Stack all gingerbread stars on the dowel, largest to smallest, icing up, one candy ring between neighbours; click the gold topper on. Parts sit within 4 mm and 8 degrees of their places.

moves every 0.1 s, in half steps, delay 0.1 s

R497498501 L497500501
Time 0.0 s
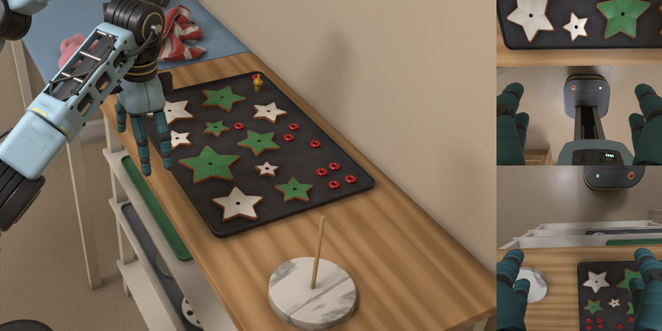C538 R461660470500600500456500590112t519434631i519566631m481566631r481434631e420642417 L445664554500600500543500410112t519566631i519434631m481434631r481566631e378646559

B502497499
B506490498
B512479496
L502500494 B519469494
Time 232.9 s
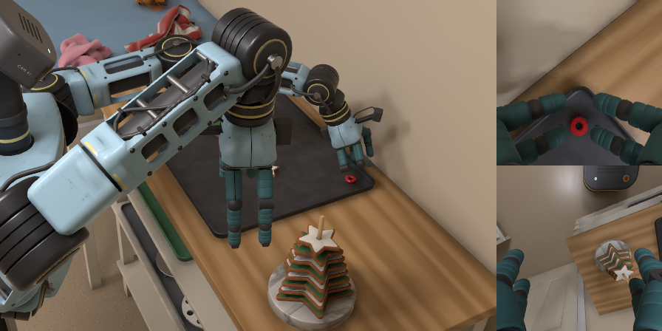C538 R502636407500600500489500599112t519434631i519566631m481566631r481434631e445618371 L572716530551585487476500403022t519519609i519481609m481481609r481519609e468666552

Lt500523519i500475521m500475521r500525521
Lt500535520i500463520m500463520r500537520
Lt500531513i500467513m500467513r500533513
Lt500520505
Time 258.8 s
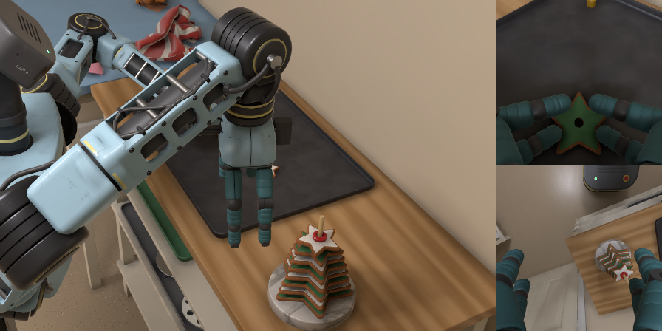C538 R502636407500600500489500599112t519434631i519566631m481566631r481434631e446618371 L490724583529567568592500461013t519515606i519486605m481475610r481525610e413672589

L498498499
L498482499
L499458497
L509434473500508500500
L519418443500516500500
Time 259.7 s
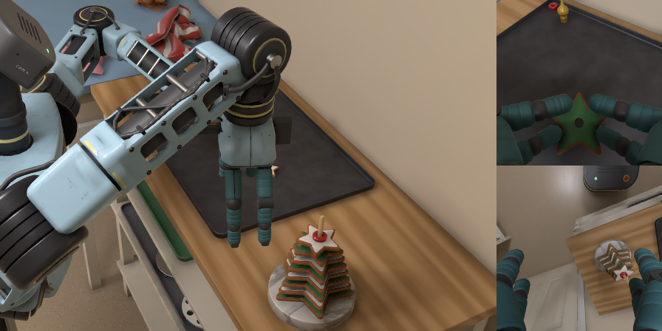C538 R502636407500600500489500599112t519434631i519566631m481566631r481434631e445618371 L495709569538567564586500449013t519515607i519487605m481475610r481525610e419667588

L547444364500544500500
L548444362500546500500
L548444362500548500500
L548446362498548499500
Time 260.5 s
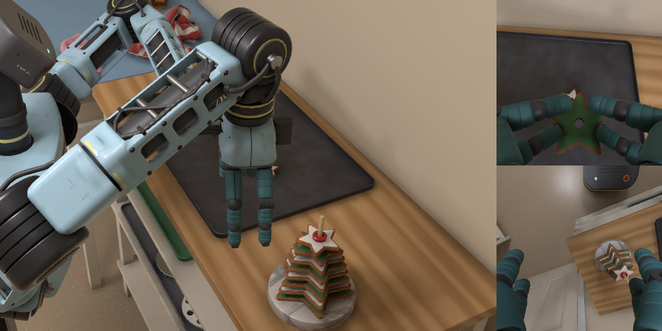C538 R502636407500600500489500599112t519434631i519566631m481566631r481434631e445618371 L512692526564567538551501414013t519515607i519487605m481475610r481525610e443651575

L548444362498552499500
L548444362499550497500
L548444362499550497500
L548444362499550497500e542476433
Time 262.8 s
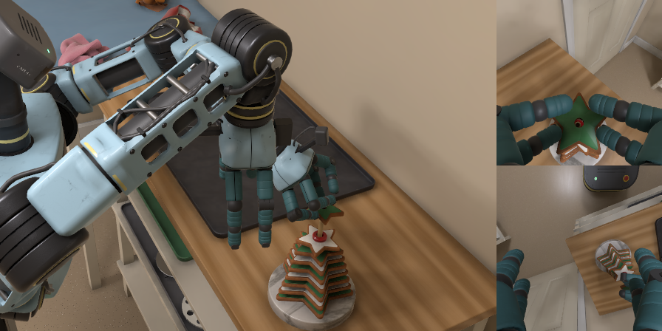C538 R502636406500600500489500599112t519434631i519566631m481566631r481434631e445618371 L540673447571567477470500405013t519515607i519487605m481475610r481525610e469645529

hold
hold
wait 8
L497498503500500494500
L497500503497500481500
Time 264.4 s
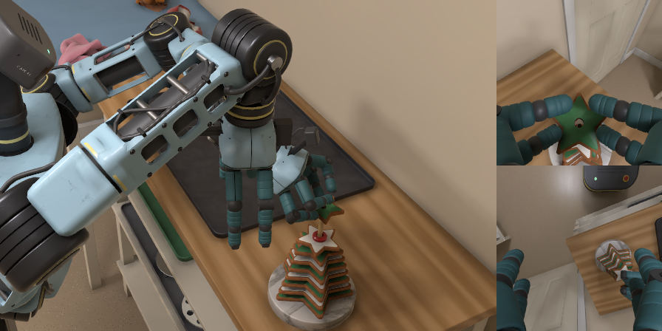C538 R502636406500600500489500599112t519434631i519566631m481566631r481434631e445618371 L539673447579556477470502405013t519515607i519487605m481475610r481525610e468644532

L495510502495500481500
L495510502496500488500
L496512500
L497512501
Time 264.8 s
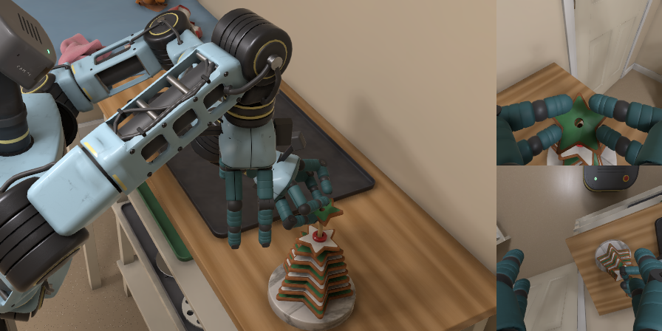C538 R502636406500600500489500599112t519434631i519566631m481566631r481434631e445618371 L539674447586545475470503405013t519515607i519487605m481475610r481525610e468645534

L497510501
hold
hold
hold
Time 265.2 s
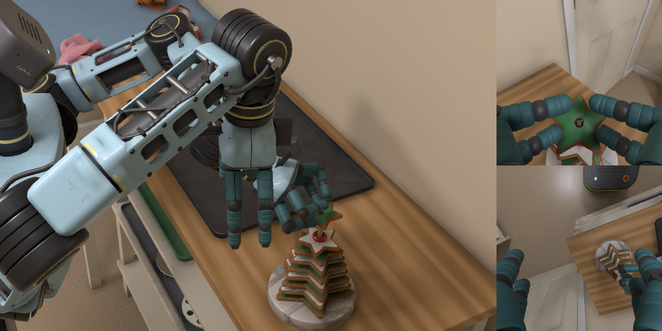C538 R502636406500600500489500599112t519434631i519566631m481566631r481434631e445618371 L539676447586544475470504405013t519515607i519487605m481475610r481525610e469645534

hold
L497494503
L497486503
L497480503
L497480501
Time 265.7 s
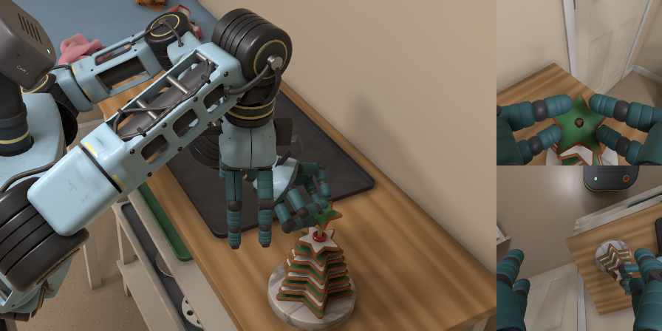C538 R502636406500600500489500599112t519434631i519566631m481566631r481434631e445618371 L539675447586544475470504405013t519515607i519487605m481475610r481525610e469645534

L499484502
hold
hold
hold
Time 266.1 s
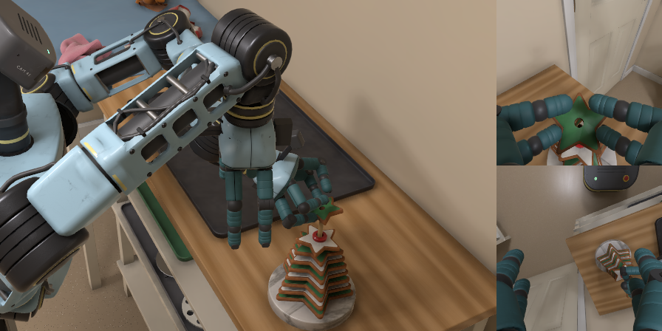C538 R502636406500600500489500599112t519434631i519566631m481566631r481434631e445618371 L539673447586544475470504405013t519515607i519487605m481475610r481525610e468644534

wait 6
L497500501503500503500
L498504499509500515500
L498506499512500524500
L498508499512500524500
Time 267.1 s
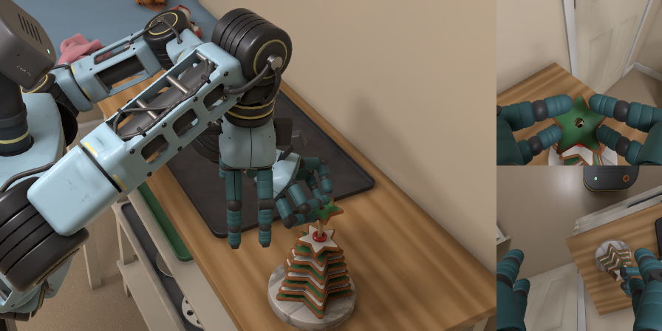C538 R502636407500600500489500599112t519434631i519566631m481566631r481434631e445618371 L539673447584548476470505405013t519515607i519487605m481475610r481525610e468644534

L498510499508500518500
L497510501
L497512501
L497512501
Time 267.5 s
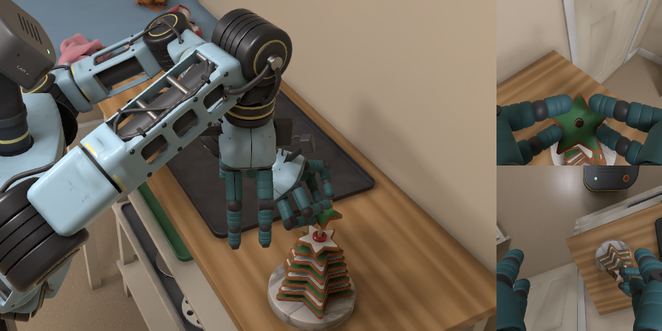C538 R502636406500600500489500599112t519434631i519566631m481566631r481434631e445618371 L539675447579557478470506405013t519515607i519487605m481475610r481525610e468644531

L497510501
hold
hold
hold
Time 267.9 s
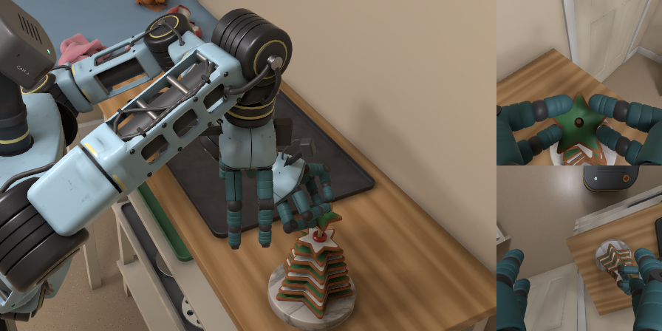C538 R502636406500600500489500599112t519434631i519566631m481566631r481434631e445618371 L539677447579557478470506405013t519515607i519487605m481475610r481525610e469644531

hold
hold
hold
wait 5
L497516501500500504500
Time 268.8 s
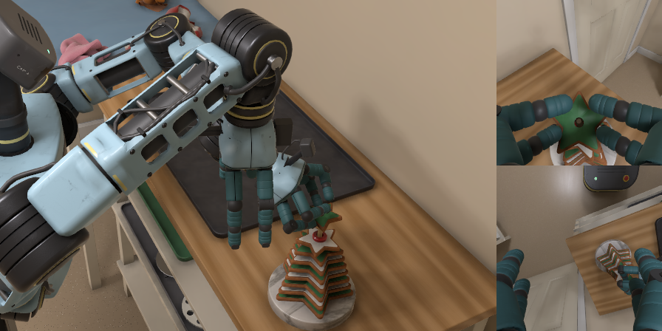C538 R502636406500600500489500599112t519434631i519566631m481566631r481434631e445618371 L539677447579557478470506405013t519515607i519487605m481475610r481525610e469644531

L499534502500500511500
L499548502496500520500
L501554503496500524500r500493497
L501544503496500520500
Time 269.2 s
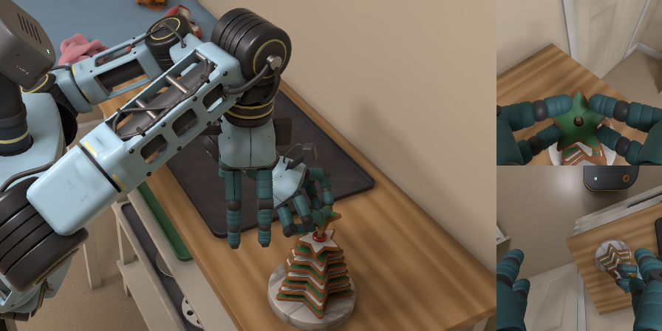C538 R502636406500600500489500599112t519434631i519566631m481566631r481434631e445618371 L539680447576561478469504405013t519515607i519487605m481474610r481524610e470646531

Lt500496499i500503499m500509495r500493496
Li500504500m500505497
Lt500496500
Lt500502503i500496504m500499503r500502503
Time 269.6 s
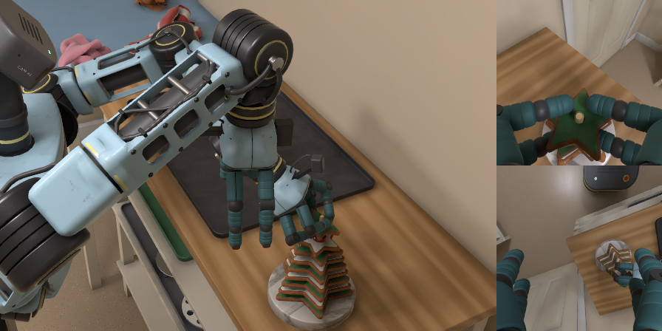C538 R502636406500600500489500599112t519434631i519566631m481566631r481434631e445618371 L539686447571567477469500405008t519513606i519489605m481483606r481517606e471649530

Lt500504503i500494504m500500504r500500504
hold
hold
Lm500501500
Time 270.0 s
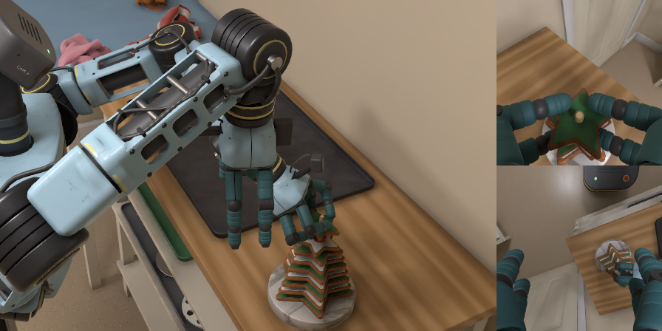C538 R502636406500600500489500599112t519434631i519566631m481566631r481434631e445618371 L539686447571567477469500405014t519515609i519485609m481483609r481517609e471649530

L497500503t500509500i500490500m500492500r500508500
L495500502t500520510i500479510m500480510r500520510
L492500503
L490498504t500513508
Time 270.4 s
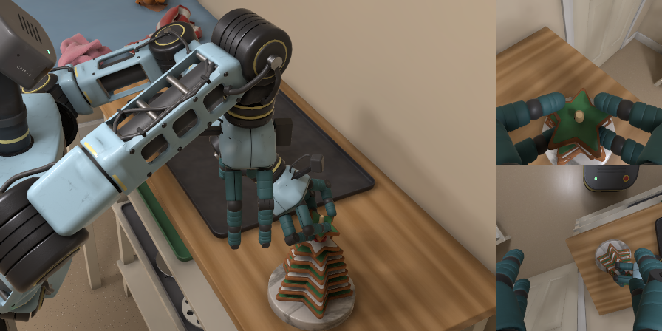C538 R502636406500600500489500599112t519434631i519566631m481566631r481434631e445618371 L539686447571567477469500405031t519524611i519477611m481477611r481523611e471649531

L487498505
L486496507
L484496507m500499500r500501500
L484494507
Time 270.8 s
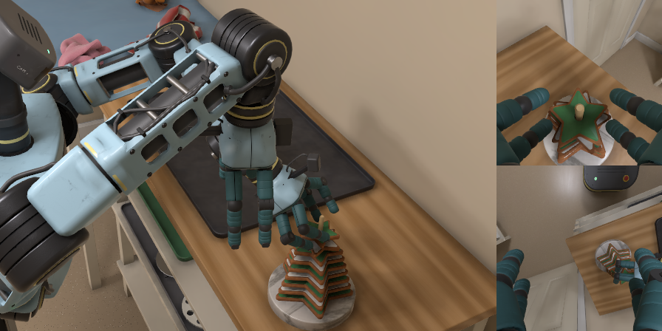C538 R502636406500600500489500599112t519434631i519566631m481566631r481434631e445618371 L538686448571567477469500405057t519537619i519464619m481464619r481536619e470648532

L487494505
hold
hold
hold
